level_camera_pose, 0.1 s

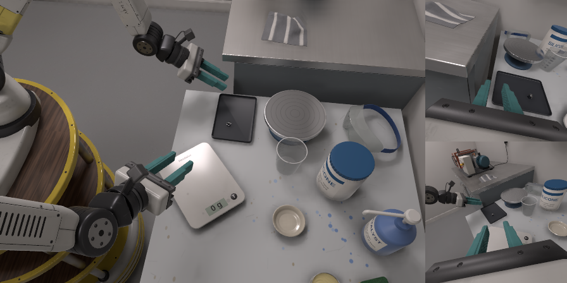R -96 635 331, 47 51 72, 85 -2 -53, 36. L 7 777 691, 81 57 -13, -16 0 -99, 30. Camera 847, -3 86 52, 100 3 0
R476659333547551572585498447036 L502694423581557487484500401030

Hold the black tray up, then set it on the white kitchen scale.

R479661338546555569583500444036 L502695423581557487484500401030
